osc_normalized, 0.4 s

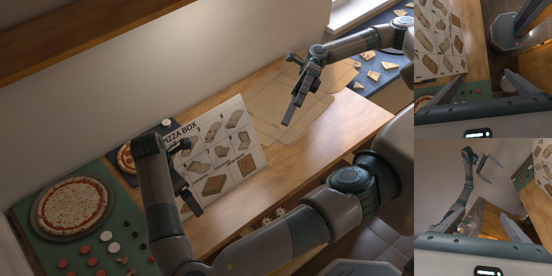R 432 73 348, -44 89 -14, 37 4 -93, 105. L 430 498 290, 0 -26 -97, -100 0 0, 128. Base. Camera -256 834 1279, 59 -38 -71, -61 -79 -9

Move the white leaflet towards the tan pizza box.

[0.534, 0.171, 0.085, -0.097, -0.362, 0.063, -0.45, 0.000, 0.000, 0.000, 0.000, 0.000, 0.000, -1.00, 0.000, 0.000, 0.000]
